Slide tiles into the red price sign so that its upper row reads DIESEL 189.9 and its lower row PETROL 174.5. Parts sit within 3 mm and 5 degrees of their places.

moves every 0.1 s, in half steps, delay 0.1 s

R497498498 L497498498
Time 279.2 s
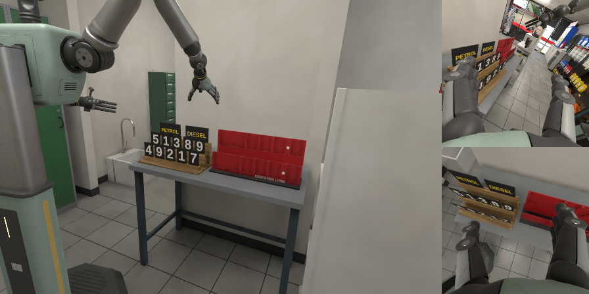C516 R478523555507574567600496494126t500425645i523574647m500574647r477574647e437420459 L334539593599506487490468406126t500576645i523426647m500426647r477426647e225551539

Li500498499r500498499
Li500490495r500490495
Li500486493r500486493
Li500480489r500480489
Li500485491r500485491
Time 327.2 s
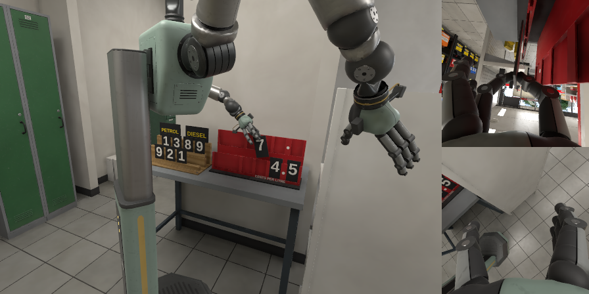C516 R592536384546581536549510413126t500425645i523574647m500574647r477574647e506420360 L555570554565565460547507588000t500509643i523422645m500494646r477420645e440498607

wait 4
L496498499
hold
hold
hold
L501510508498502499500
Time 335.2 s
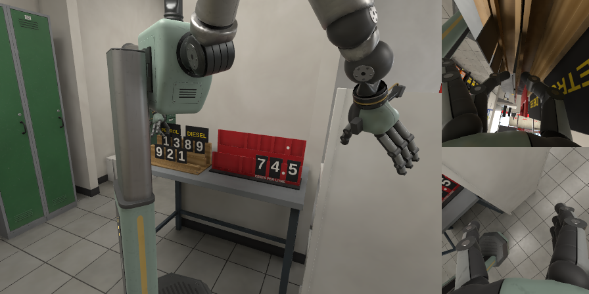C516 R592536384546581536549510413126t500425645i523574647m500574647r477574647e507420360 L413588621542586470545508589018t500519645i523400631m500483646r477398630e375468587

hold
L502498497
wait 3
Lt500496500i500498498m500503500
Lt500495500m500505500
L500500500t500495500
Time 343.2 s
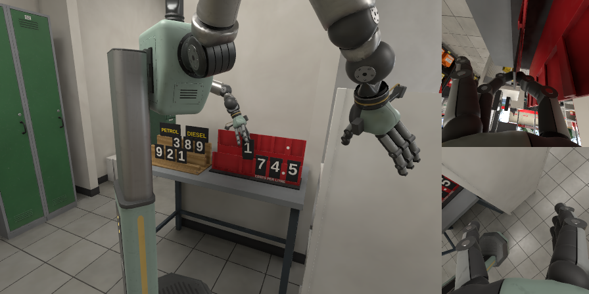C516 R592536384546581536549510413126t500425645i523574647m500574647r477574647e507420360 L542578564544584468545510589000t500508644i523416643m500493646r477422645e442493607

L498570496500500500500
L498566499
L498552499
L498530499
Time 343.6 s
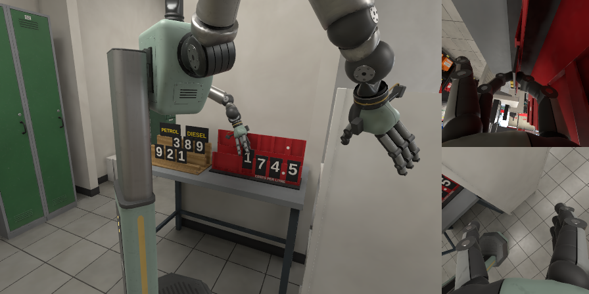C516 R592536384546581536549510413126t500425645i523574647m500574647r477574647e506420360 L543593563542585469545510589000t500508644i523416643m500493646r477422645e448499605

L498512499
hold
hold
hold
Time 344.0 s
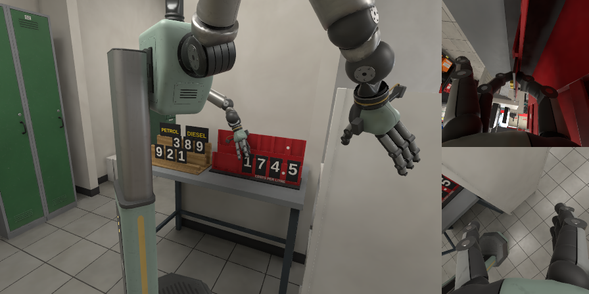C516 R592536384546581536549510413126t500425645i523574647m500574647r477574647e506420360 L543598563543585469545510589000t500508644i523416643m500493646r477422645e448502605

Lt500483492i500496498m500526485
Lt500494498i500499499m500510496
Lt500501500i500501500m500500501
Li500501501m500499500
Lt500501499
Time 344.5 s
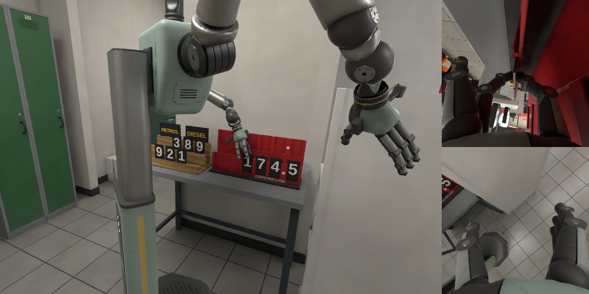C516 R592536384546581536549510413126t500425645i523574647m500574647r477574647e506420360 L543597563543585469545510589000t500509645i523416643m500492647r477422645e448501605

Lm500500499
Lt500503499i500498499m500497499r500495498
Lt500507500i500492495m500493499r500489494
Lt500509501i500488491m500492500r500485491
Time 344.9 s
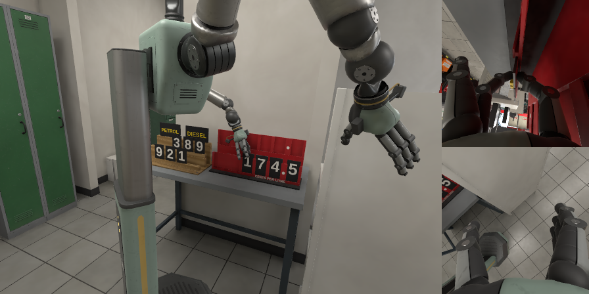C516 R592536384546581536549510413126t500425645i523574647m500574647r477574647e506420360 L543597563543585469545510589003t500511644i523415643m500490647r477421645e448501605

Lt500506501i500491494r500487492
Li500489491m500497501r500488491
Lr500490493
L497496500r500492494
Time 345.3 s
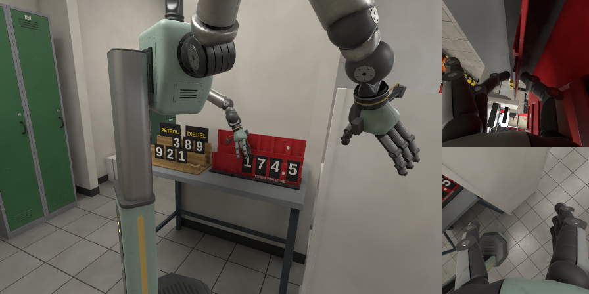C516 R592536384546581536549510413126t500425645i523574647m500574647r477574647e506420360 L543597563543585469545510589017t500518645i523405636m500483646r477406636e448501605

L496486502i500496497
L493472502
L485460503i500499499
L471452508
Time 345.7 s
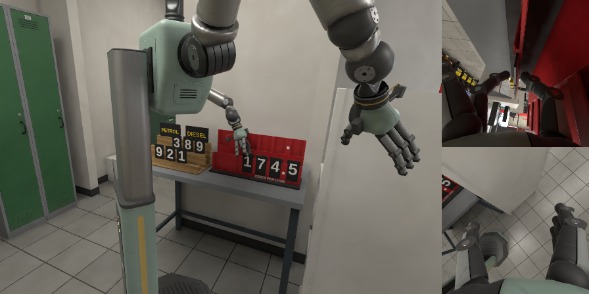C516 R592536384546581536549510413126t500425645i523574647m500574647r477574647e506420360 L543594563543585469545510589018t500518645i523397629m500483647r477398629e447500605

L448450515498500499500i500498498
L424454519497500495500
L407462524494502485500
L401468529492502478500
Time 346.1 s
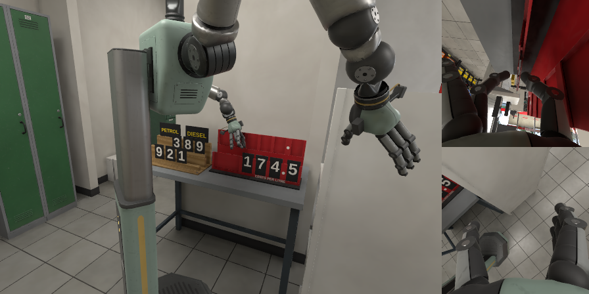C516 R592536384546581536549511414126t500425645i523574647m500574647r477574647e506420360 L533584566544584468545510589018t500518645i523399631m500483647r477398629e433495608

L399474538488500473500
L403476546485500470500
L405478550487500472500
L408478552490500477500
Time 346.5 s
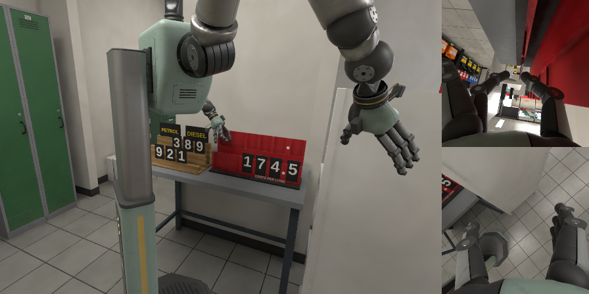C516 R592536384546581536549510414126t500425645i523574647m500574647r477574647e506420360 L511578574559571462547508588018t500518645i523399631m500483647r477398629e402489603

L408478552494500485500
L411478552e433476460
L409478553e437480460
L408480555
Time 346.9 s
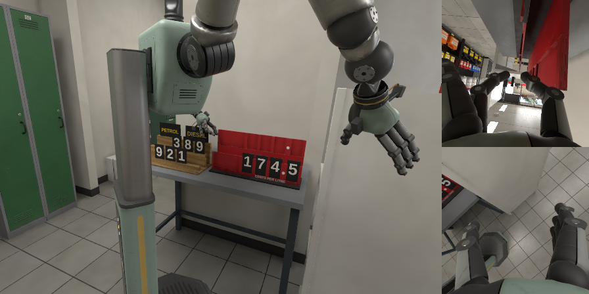C516 R592536384546581536549510413126t500425645i523574647m500574647r477574647e506420360 L491573585567562459548506588018t500518645i523399631m500483647r477398629e384481594

L410482556
L411486557500500500500
L413486562
L413488562
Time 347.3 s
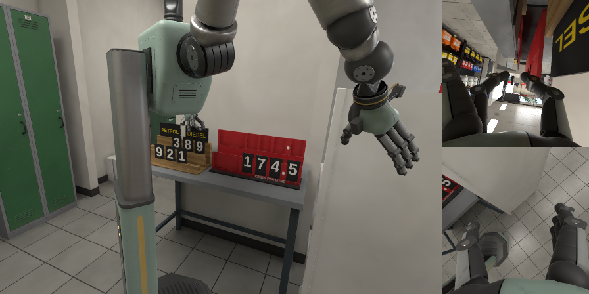C516 R592536384546581536549510413126t500425645i523574647m500574647r477574647e507420360 L472569598567562459548506588018t500518645i523399631m500483647r477398629e374476587

L415490560502500504500
L412490563504500508500
L418490562508500516500e504484501
L418490562511500524500e509482505
